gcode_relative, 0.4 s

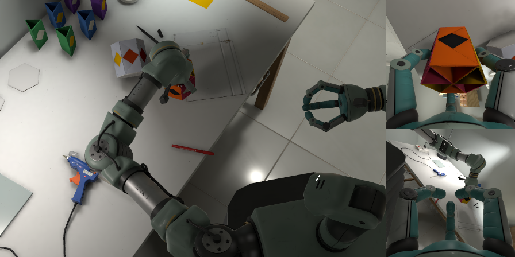R 364 -80 331, 14 97 -19, 99 -14 -1, 22, tips 0 -19 132, 16 9 133, -16 9 133. L 629 173 140, 36 -22 -91, 7 97 -21, 88, tips 0 59 147, 44 -24 147, -41 -24 147. Camera -145 352 1375, 43 -13 -89, -20 -98 5

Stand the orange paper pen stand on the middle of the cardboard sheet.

T1 G91 G1 X-0.1 Y-0.5 Z0.0 A0.0 B0.0 C0.0 S21.7
T2 G91 G1 X56.0 Y-64.3 Z-13.2 A-0.3 B0.1 C4.3 S73.4
